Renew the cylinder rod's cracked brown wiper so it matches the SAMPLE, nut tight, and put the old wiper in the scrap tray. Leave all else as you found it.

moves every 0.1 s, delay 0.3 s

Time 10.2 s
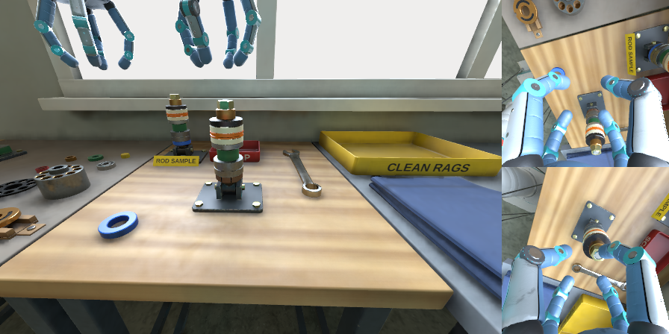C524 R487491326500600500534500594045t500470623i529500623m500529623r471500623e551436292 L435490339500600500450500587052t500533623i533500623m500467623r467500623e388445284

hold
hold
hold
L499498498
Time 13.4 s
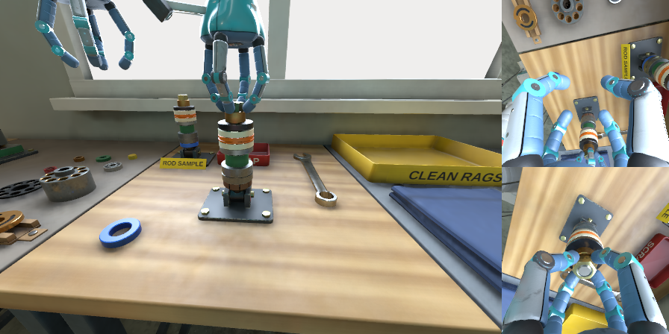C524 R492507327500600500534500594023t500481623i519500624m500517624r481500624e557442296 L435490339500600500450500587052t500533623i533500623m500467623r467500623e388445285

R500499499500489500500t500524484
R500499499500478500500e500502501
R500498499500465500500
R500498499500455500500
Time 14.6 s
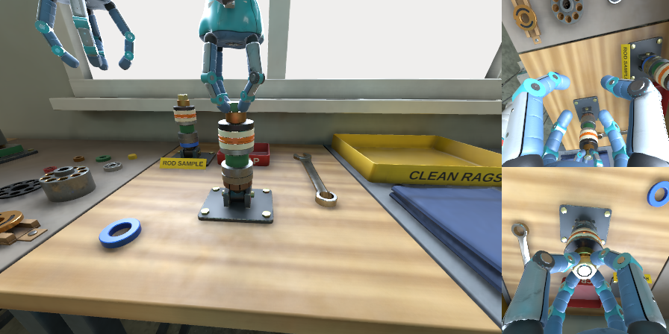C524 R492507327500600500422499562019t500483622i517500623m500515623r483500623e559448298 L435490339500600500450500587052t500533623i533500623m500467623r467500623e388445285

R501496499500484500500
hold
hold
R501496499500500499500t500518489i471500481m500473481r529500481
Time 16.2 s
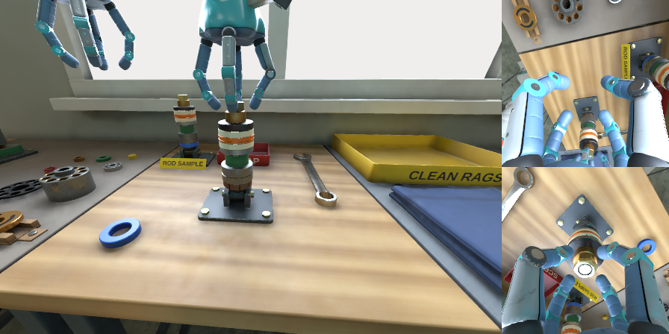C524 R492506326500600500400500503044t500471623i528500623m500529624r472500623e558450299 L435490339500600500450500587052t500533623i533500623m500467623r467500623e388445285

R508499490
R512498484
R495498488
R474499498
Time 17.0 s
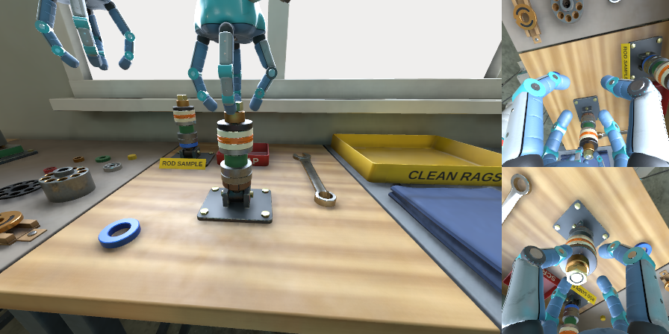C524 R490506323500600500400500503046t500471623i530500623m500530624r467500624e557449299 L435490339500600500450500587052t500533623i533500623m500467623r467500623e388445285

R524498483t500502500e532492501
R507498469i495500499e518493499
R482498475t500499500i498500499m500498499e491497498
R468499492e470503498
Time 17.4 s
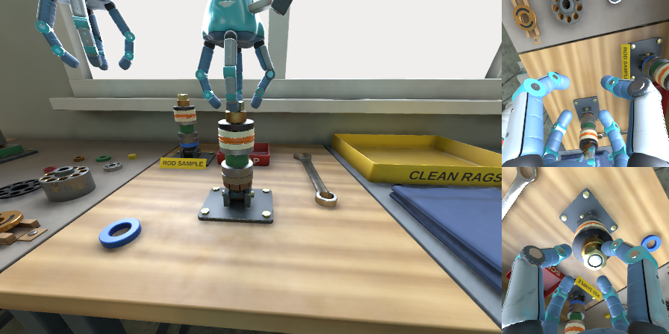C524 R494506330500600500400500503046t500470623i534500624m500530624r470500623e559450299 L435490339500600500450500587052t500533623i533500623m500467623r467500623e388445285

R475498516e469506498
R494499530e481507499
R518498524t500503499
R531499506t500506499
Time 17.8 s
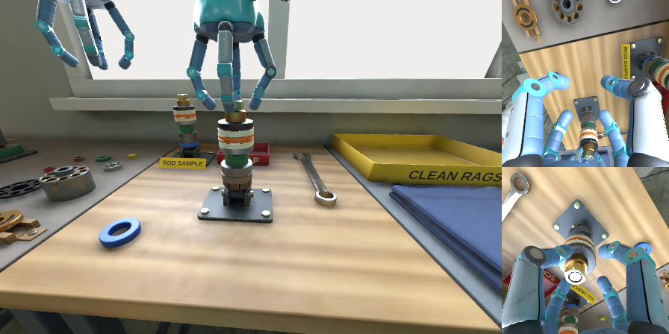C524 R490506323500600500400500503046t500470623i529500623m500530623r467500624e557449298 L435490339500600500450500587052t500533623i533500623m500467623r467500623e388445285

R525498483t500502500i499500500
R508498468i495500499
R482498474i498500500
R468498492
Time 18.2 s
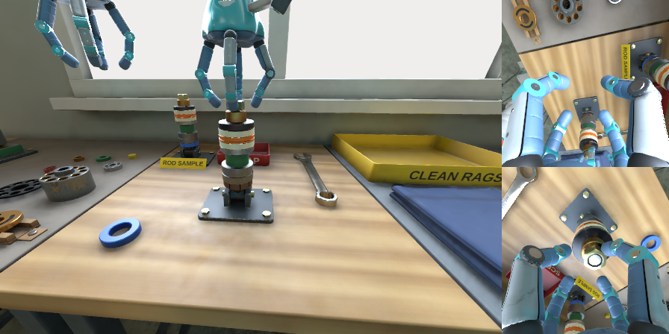C524 R494506330500600500400500503046t500470623i534500624m500530623r470500623e559450299 L435490339500600500450500587052t500533623i533500623m500467623r467500623e388445285

R475499516
R494499530e481506499
R518498524t500503499e508502502
R531499506t500505498e530497503
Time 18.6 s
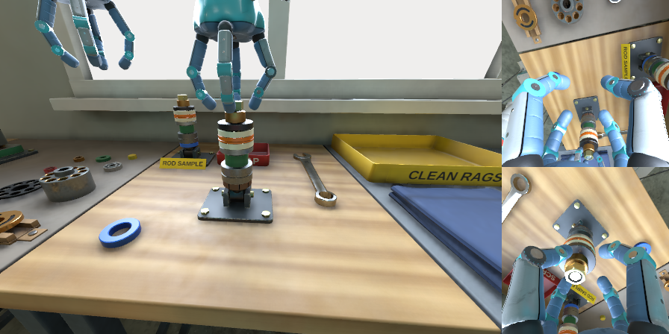C524 R490505323500600500400500503046t500471623i530500623m500530623r467500624e557449299 L435490339500600500450500587052t500533623i533500623m500467623r467500623e388445285

R525499483t500501499e533493501
R508498468e519492499
R482498474e491496498
R468498493m500495499e470503498
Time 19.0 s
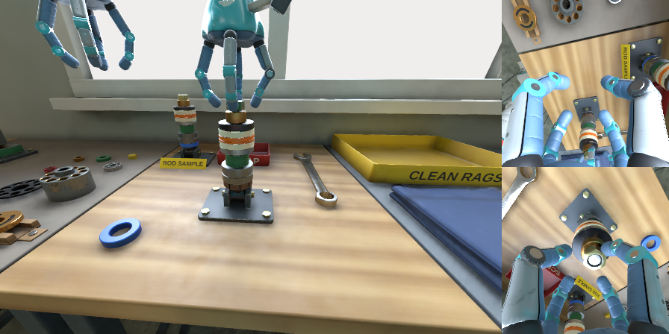C524 R494506330500600500400500503046t500470623i534500624m500530623r470500623e559450299 L435490339500600500450500587052t500533623i533500623m500467623r467500623e388445285

R475499516e470507498
R494499530e481507499
R518498524t500503500
R531499506
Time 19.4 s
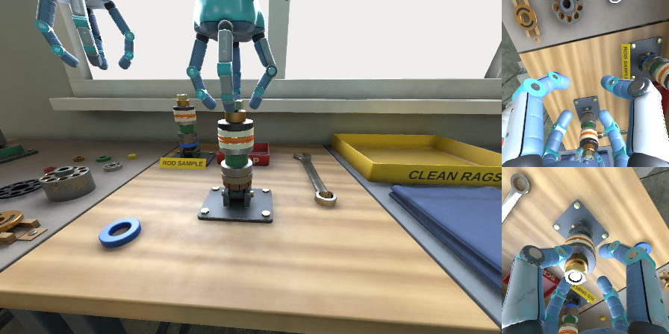C524 R490505323500600500400500503046t500470623i530500623m500530623r467500624e557449298 L435490339500600500450500587052t500533623i533500623m500467623r467500623e388445285

R525498483
R507498469
R482499474
R468499492
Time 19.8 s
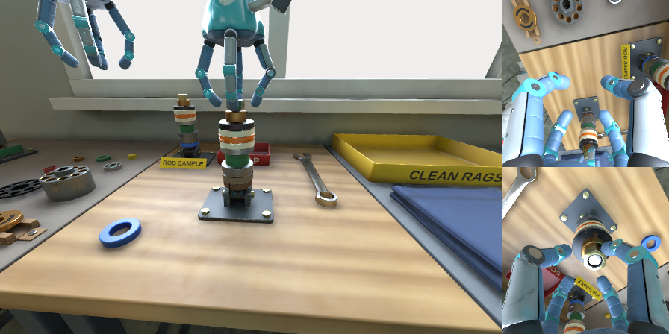C524 R494505330500600500400500503046t500470623i534500624m500529623r470500623e559450299 L435490339500600500450500587052t500533623i533500623m500467623r467500623e388445285

R475498516e469504497
R494498530e481506499
R518498524e508502502
R531500505t500505499
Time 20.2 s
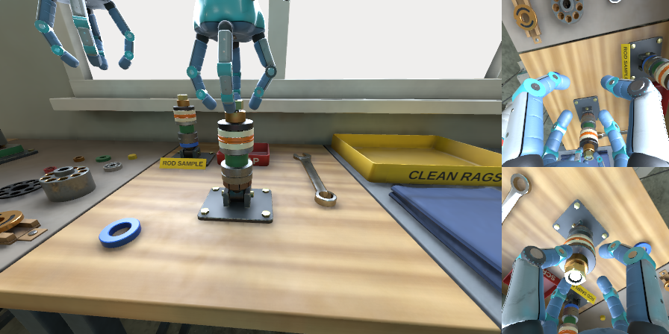C524 R490505323500600500400500503046t500471623i530500623m500530623r467500624e557449299 L435490339500600500450500587052t500533623i533500623m500467623r467500623e388445285

R525498483
R507498469
R482498475m500498500
R469498493t500499500
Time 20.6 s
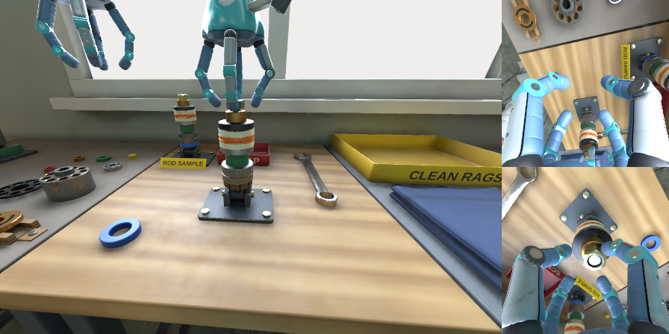C524 R494506330500600500400500503046t500470623i534500624m500529623r470500623e559450299 L435490339500600500450500587052t500533623i533500623m500467623r467500623e388445285

R476499516
R494499529e481506499
R518498524t500503499e508500501
R531498506t500505499
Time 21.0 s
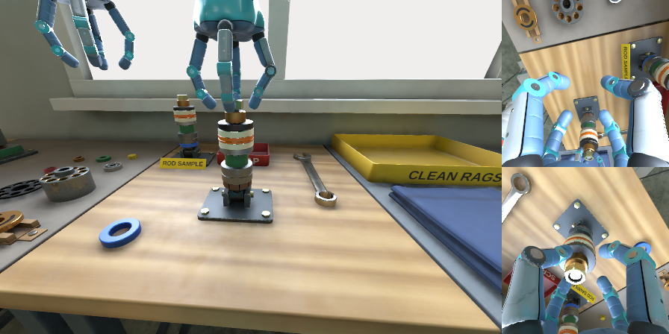C524 R490505323500600500400500503046t500471623i530500623m500530623r467500624e557449299 L435490339500600500450500587052t500533623i533500623m500467623r467500623e388445285

R525498482
R507498468i495500499
R482499474i498500500
R468499493
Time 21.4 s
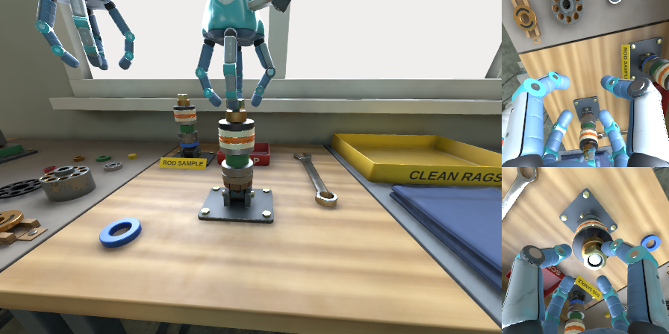C524 R494505330500600500400500503046t500470623i534500624m500529623r470500623e559450299 L435490339500600500450500587052t500533623i533500623m500467623r467500623e388445285

R475499516
R493499530e480507499
R518498524t500503499e509500501
R531499505t500505499
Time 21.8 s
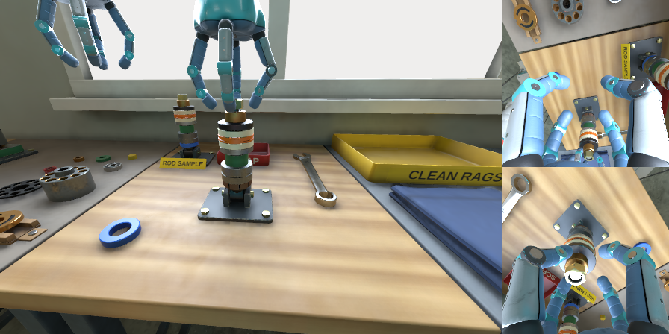C524 R490505323500600500400500503046t500471623i529500623m500530623r467500624e557449299 L435490339500600500450500587052t500533623i533500623m500467623r467500623e388445285

R525498483i499500499
R508498469i495500499
R482498474i498500499
R468498493t500499500
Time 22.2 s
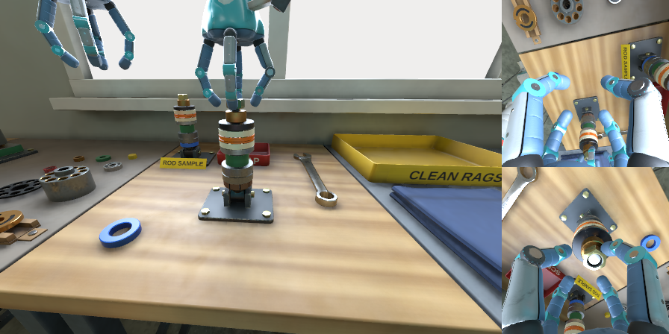C524 R494505330500600500400500503046t500470623i534500624m500530623r470500623e559450299 L435490339500600500450500587052t500533623i533500623m500467623r467500623e388445285

R476499516e469505498
R494499530i501500500e480506499
R518498524e509501501
R531499506t500506499
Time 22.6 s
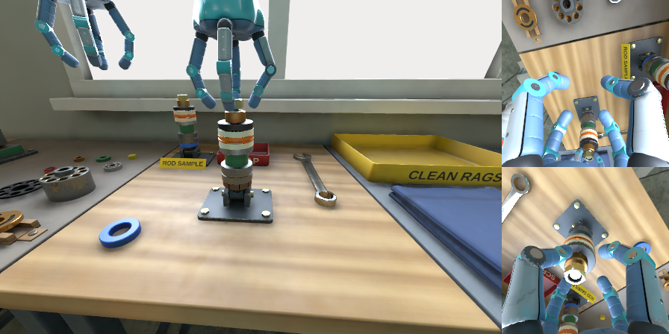C524 R490505323500600500400500503046t500471623i529500623m500530623r467500624e557449299 L435490339500600500450500587052t500533623i533500623m500467623r467500623e388445285

R525498483t500502500
R508498468i495500499
R482499474i498500500
R468498492
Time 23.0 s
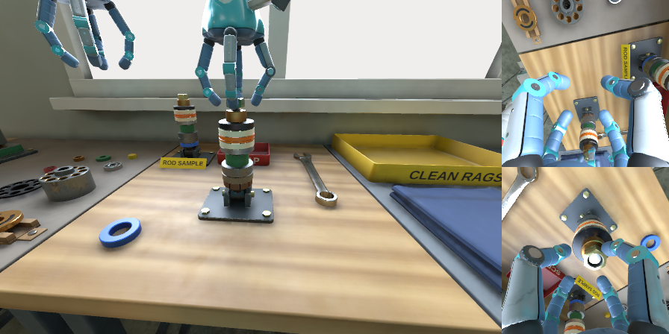C524 R494505330500600500400500503046t500470623i534500624m500530623r470500623e559449299 L435490339500600500450500587052t500533623i533500623m500467623r467500623e388445285

R475498516
R494499530
R518499524e508502502
R531499506t500505499e530496503
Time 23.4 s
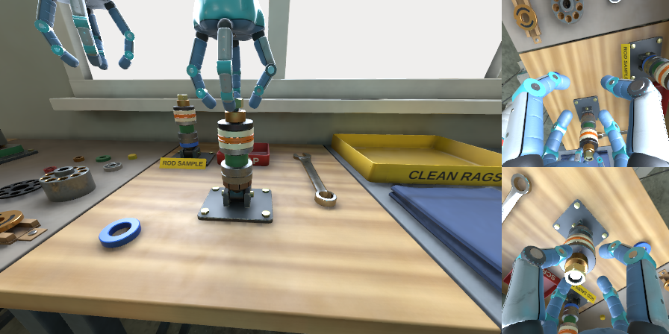C524 R490505323500600500400500503046t500471623i530500623m500530623r467500624e557449298 L435490339500600500450500587052t500533623i533500623m500467623r467500623e388445285

R525498482e533492501
R509498470i495500499e519492499
R492499484
R485498505i499500500
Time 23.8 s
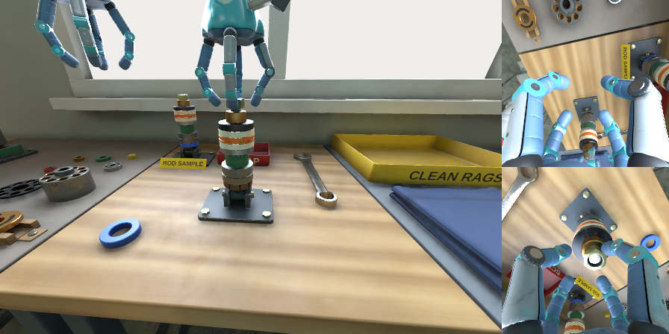C524 R494505330500600500400500503046t500470623i534500624m500530623r470500623e559450299 L435490339500600500450500587052t500533623i533500623m500467623r467500623e388445285

R488499510
hold
hold
hold
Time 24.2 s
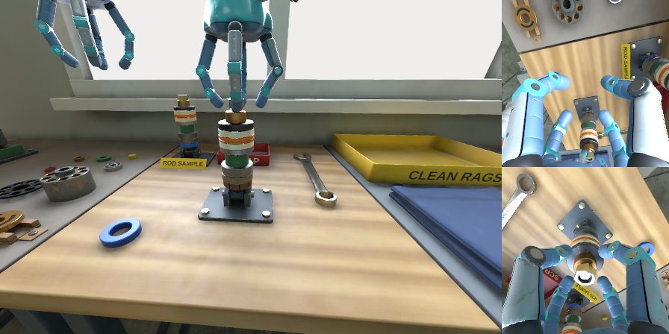C524 R493505325500600500400500503046t500471623i530500623m500530623r470500623e560449299 L435490339500600500450500587052t500533623i533500623m500467623r467500623e388445285

R509498490
R513498482
R495498487
R473498498
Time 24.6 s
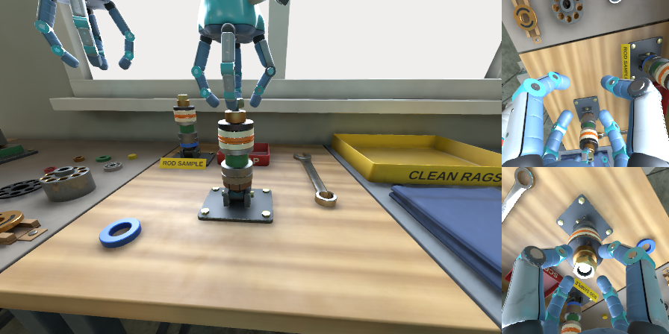C524 R492505326500600500400500503045t500471623i530500623m500530623r470500623e558449299 L435490339500600500450500587052t500533623i533500623m500467623r467500623e388445285

R474499516
R493499529
R519498524t500503499e509500501
R531499507t500506499
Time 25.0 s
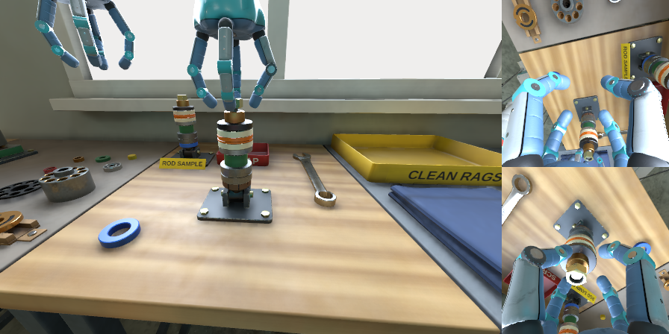C524 R490505323500600500400500503045t500471623i529500623m500530623r467500624e557449298 L435490339500600500450500587052t500533623i533500623m500467623r467500623e388445285

R524498483t500501500
R507498468i495500499
R482499474
R468499492i499500500
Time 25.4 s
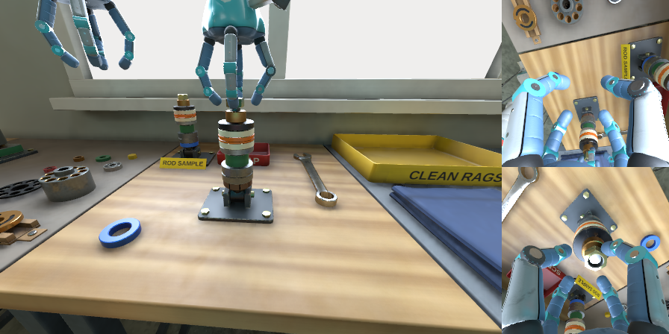C524 R494505330500600500400500503046t500470623i534500624m500530623r470500623e559449299 L435490339500600500450500587052t500533623i533500623m500467623r467500623e388445285

R475499516
R494498530
R518498524500500501500t500503499e508502502
R531499506t500506498e531495502
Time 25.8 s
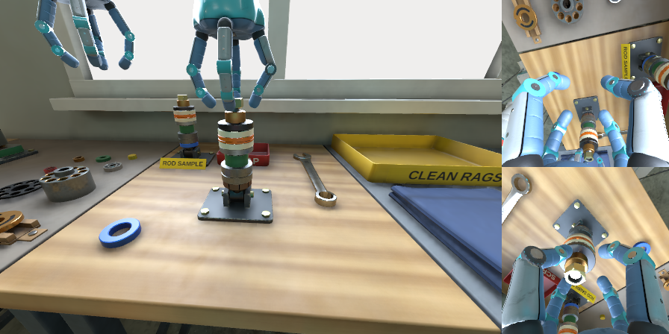C524 R490505323500600500400500503046t500471623i529500623m500530623r467500624e557449298 L435490339500600500450500587052t500533623i533500623m500467623r467500623e388445285

R525498483t500502499i499500499
R508498468
R482498475t500499500
R468499492
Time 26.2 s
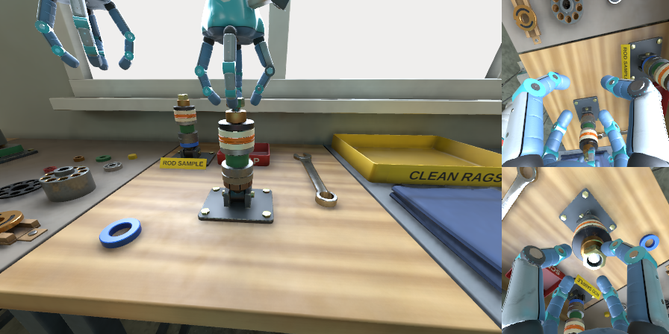C524 R494505330500600499400500503046t500470623i534500624m500530623r470500623e559450299 L435490339500600500450500587052t500533623i533500623m500467623r467500623e388445285

R476499516
R494499530
R518498524t500503500e508502502
R531499506t500506499e530496503
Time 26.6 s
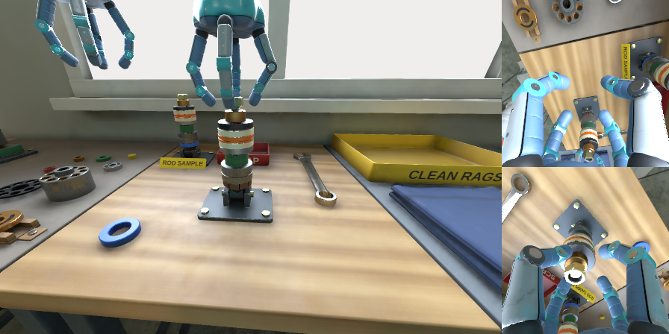C524 R490504323500600500400500503046t500470623i529500623m500530623r467500624e557448298 L435490339500600500450500587052t500533623i533500623m500467623r467500623e388445285

R525498482t500502500i499500500e533491501
R508499468i495500500e519492499
R482499475i498500500e491496498
R468498493
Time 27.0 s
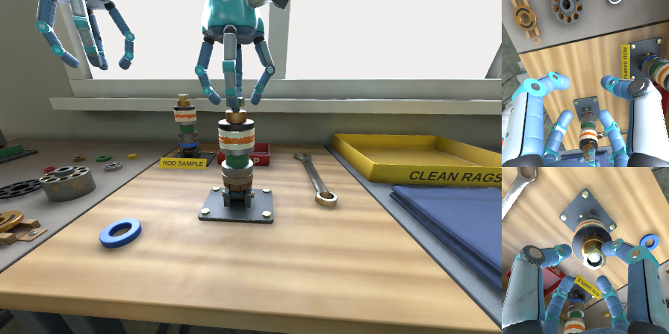C524 R494505330500600499400500503046t500470623i534500624m500530623r470500623e559450299 L435490339500600500450500587052t500533623i533500623m500467623r467500623e388445285

R475498516
R494499529
R518499524t500503499
R531499506t500505499
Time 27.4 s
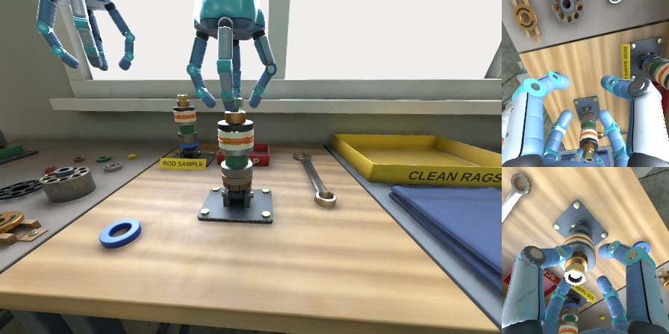C524 R490505323500600500400500503046t500471623i530500623m500530623r467500624e557448298 L435490339500600500450500587052t500533623i533500623m500467623r467500623e388445285

R525498483e533490500
R508498468e519489498
R482498474
R468498493
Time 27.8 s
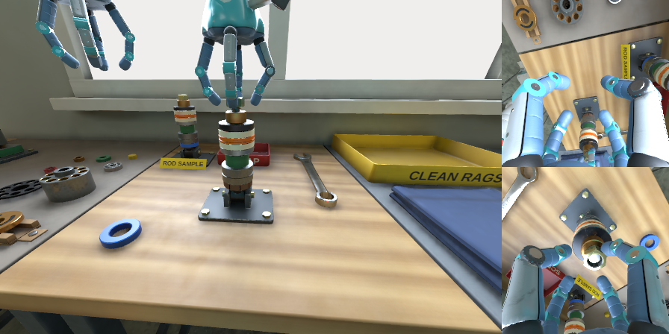C524 R494505330500600499400500503046t500470623i534500624m500530623r470500623e559450299 L435491339500600500450500587052t500533623i533500623m500467623r467500623e388445285

R475499516
R493499530
R518499524
R531499506e530497503
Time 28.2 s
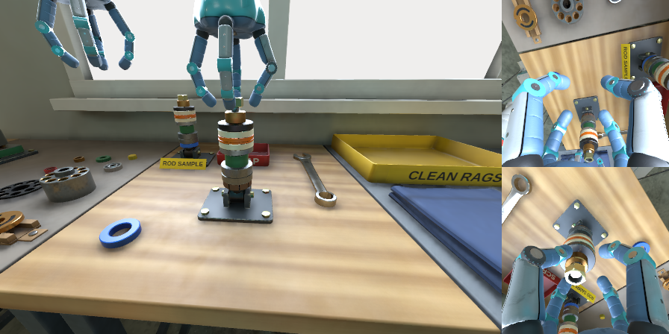C524 R490504323500600500400500503046t500471623i530500623m500530623r467500624e557448298 L435490339500600500450500587052t500533623i533500623m500467623r467500623e388445285

R525498483e533490500
R507498468
R482498474
R468498493
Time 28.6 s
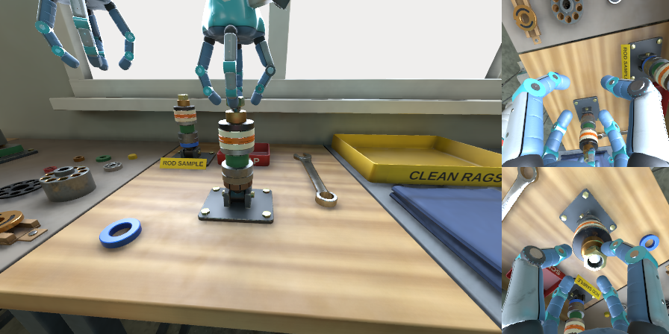C524 R494504330500600499400500503046t500470623i534500624m500530623r470500623e559450299 L435490339500600500450500587052t500533623i533500623m500467623r467500623e388445285

R475499516
R494499530
R518499524t500503499r501500500
R531499505e530496503
